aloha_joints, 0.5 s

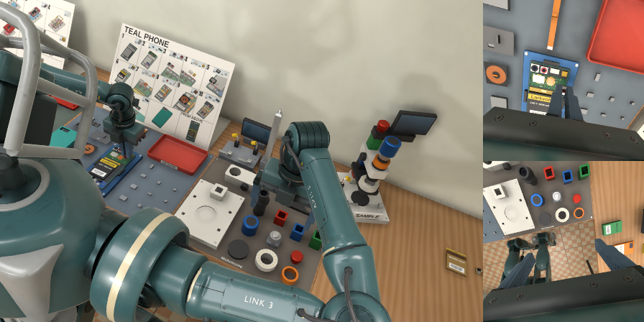R joints 5 105 17 122 -65 100 -144, 309 -368 1052, 0 0 -100, 0 -100 0, 110. L joints 91 36 -104 100 -92 77 -116, 459 140 835, 1 0 -100, 0 -100 0, 7. Torso joints 336. Base. Camera -194 -404 1675, 68 19 -71, 40 -91 14
[1.594, 0.623, -1.816, 1.745, -1.598, 1.337, -2.022, 0.06, 0.089, 1.836, 0.305, 2.133, -1.130, 1.748, -2.511, 1.00, 0.336, 0.000, 0.000, 0.000]

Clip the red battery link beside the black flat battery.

[1.584, 0.742, -1.837, 1.830, -1.632, 1.321, -2.050, 0.00, 0.089, 1.836, 0.304, 2.133, -1.131, 1.748, -2.511, 1.00, 0.336, 0.000, 0.000, 0.000]
